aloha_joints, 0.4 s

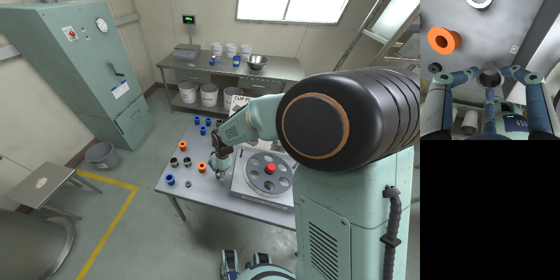R joints -25 24 113 -6 35 143, 389 190 92, 0 0 -100, -39 -92 0, 45, tips 0 -30 145, 26 15 146, -26 15 145. Torso joints 260. Base. Camera 52 216 706, 66 5 -75, 7 -100 0
[-0.436, 0.412, 1.976, -0.109, 0.616, 2.495, 0.31, 0.000, -0.030, 0.145, 0.026, 0.015, 0.146, -0.026, 0.015, 0.145, 0.260, 0.000, 0.000, 0.000]

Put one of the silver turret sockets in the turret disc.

[-0.311, 0.278, 1.944, -0.065, 0.774, 2.329, 0.21, 0.000, -0.008, 0.136, -0.003, -0.002, 0.130, 0.002, -0.001, 0.130, 0.260, 0.000, 0.000, 0.000]
